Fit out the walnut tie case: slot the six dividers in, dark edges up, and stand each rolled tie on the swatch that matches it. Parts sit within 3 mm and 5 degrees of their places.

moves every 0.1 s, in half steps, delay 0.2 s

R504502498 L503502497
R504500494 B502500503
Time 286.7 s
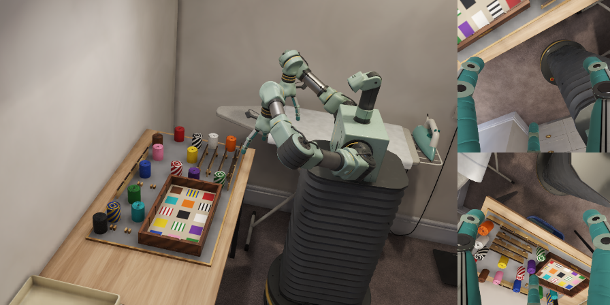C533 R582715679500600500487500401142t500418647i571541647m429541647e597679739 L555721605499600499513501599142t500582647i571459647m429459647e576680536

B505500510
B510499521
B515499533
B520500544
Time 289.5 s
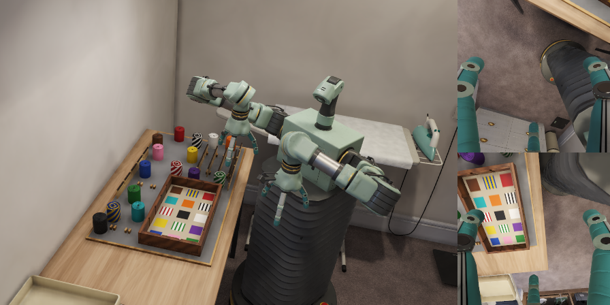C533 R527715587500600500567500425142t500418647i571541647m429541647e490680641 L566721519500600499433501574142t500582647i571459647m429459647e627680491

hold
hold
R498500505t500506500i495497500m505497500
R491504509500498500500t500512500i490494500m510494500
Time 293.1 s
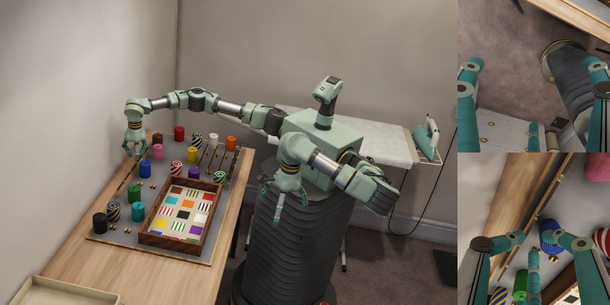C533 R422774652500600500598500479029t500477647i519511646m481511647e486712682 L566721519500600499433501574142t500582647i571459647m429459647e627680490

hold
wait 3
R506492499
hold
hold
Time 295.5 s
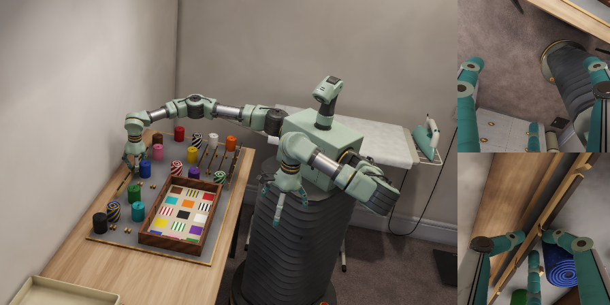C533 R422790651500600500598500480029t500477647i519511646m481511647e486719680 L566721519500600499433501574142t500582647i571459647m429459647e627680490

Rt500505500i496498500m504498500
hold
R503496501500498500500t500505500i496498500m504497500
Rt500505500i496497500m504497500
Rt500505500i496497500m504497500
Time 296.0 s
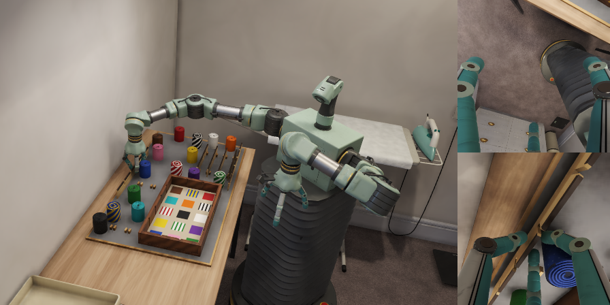C533 R422790651500600500598500480022t500481647i516510647m484510647e486719680 L566721519500600499433501574142t500582647i571459647m429459647e627680490

Rt500505500i496497500m505498500
Rt500505500i495498500m505498500
Rt500505500i495498500m505498500
Rt500499500i495497500m505497500
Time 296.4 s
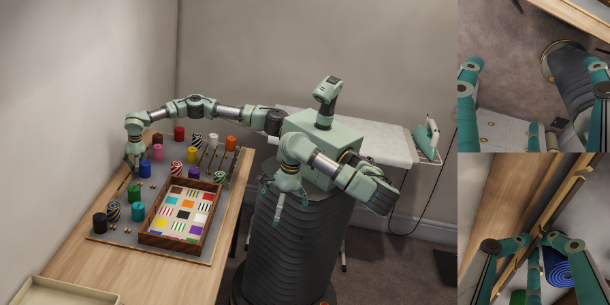C533 R421790652500600500598500481011t500487647i512507647m488507647e486719680 L566721519500600499433501574142t500582647i571459647m429459647e627680490

Rt500499499i495496499m500499499
R504492498500502500500t500499499i494496499
R504488498t500508497i493495496m507495496
R504474498t500519491i482488486m521488487
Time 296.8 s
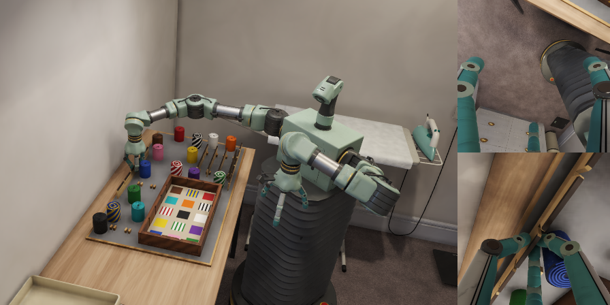C533 R421790652500600500598500481006t500486647i508505647m492506647e486719680 L566721519500600499433501574142t500582647i571459647m429459647e627680490

R504458500t500527484i472483474m531482475
R504436500t500528481i470481470m531481471
R504420500
R504406500
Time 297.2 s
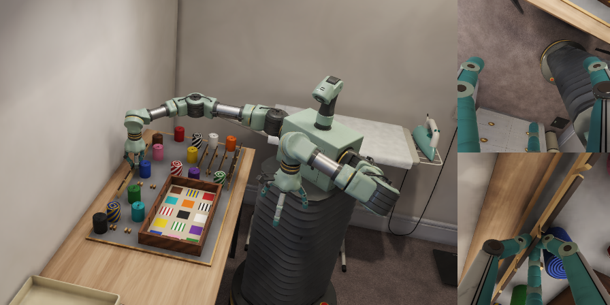C533 R422786651500600500598500480000t500489646i505504646m495504645e486718680 L566721519500600499433501574142t500582647i571459647m429459647e627680490

R504402500
R507402497
R515410489
R532424474
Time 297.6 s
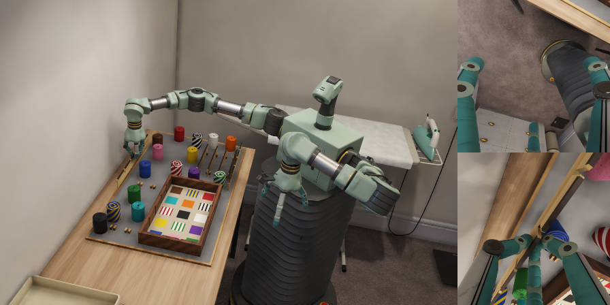C533 R422771651500600500598500480000t500489646i505504646m495504645e486712681 L566721519500600499433501574142t500582647i571459647m429459647e627680490

R550442460e508470512
R569462440e510478517
R587480425
R599492413
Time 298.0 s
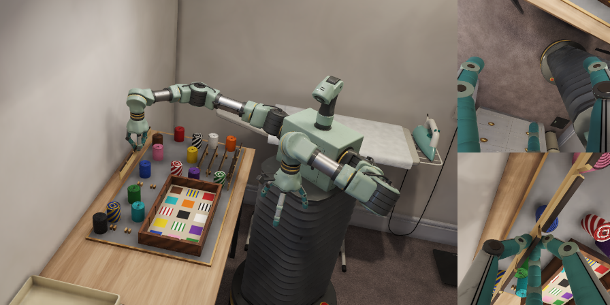C533 R427760647500600500598500480000t500489646i505504646m495504645e487705683 L566721519500600499433501574142t500582647i571459647m429459647e627680490

R604496410
R605496408
R605498408
R607498407
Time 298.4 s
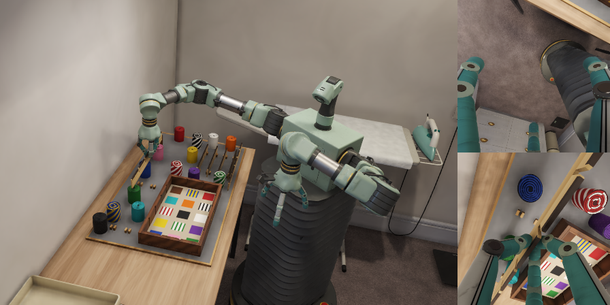C533 R442758632500600500598500480000t500489646i505504646m495504645e488704686 L566721519500600499433501574142t500582647i571459647m429459647e627680490

R607498407
R605498408
R605500408502498499500
R605498408
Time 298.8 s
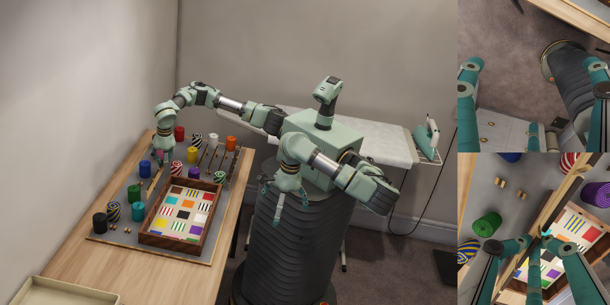C533 R459759617500600500598501480000t500489646i505504646m495504645e487704683 L566721519500600499433501574142t500582647i571459647m429459647e627680491

R606498405
R605500408501500497500
R600502412
R590510423502500499500
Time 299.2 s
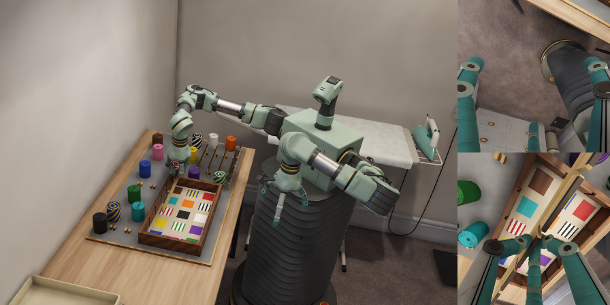C533 R476759601500600501598501481000t500489646i505504646m495504645e484704672 L566721519500600499433501574142t500582647i571459647m429459647e627680491

R575516434502500499500
R553530453
R535540471502500499500
R518544487
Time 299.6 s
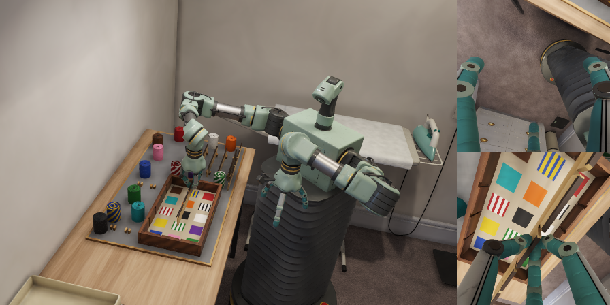C533 R491761588500600503598500481000t500490646i505504646m495504645e482705658 L566721519500600499433501574142t500582647i571459647m429459647e627680491

R509540496502500499500
R503528501
R501516502
hold
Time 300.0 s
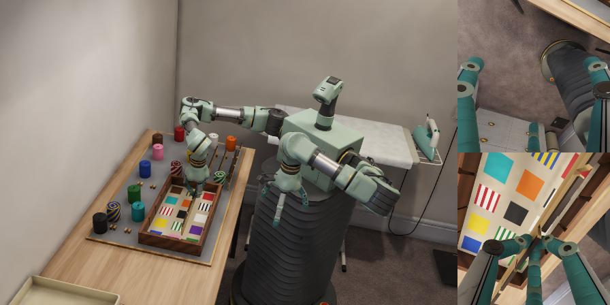C533 R494769585501600504598500481000t500490646i505504646m495504645e482709652 L566721519500600499433501574142t500582647i571459647m429459647e627680491

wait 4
R501498502
R499498503
hold
hold
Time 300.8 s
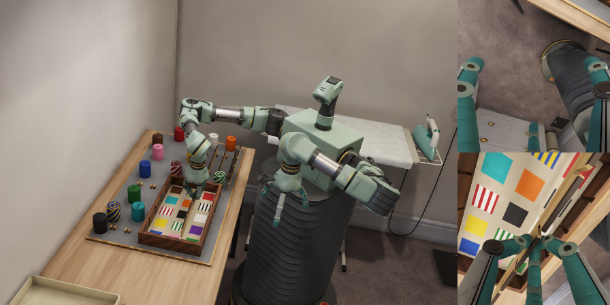C533 R494770585501600504598500481000t500490646i505504646m495504645e482711652 L566721519500600499433501574142t500582647i571459647m429459647e627680491

hold
R502502504497500503500
R502506504494500505500
R502510504
R501510502
